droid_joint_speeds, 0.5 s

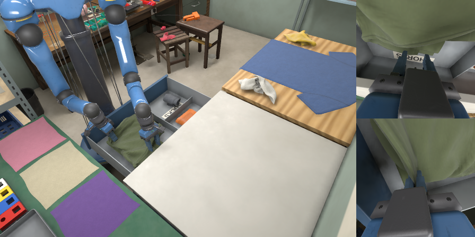R joints -19 6 107 10 -100 -88, 469 -44 62, 13 23 -97, 93 31 20, 9. L joints -11 29 76 -5 -92 -150, 648 121 82, 25 4 -97, -32 95 -5, 44. Torso joints 537. Base. Camera 1362 -109 1047, -61 32 -72, 50 87 -3

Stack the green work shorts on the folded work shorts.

[0.00, 0.00, 0.00, 0.00, 0.00, 0.00, 0.95, -0.02, 0.00, -0.06, -0.01, 0.01, -0.07, 0.53, 0.000, 0.000, 0.000, 0.000]
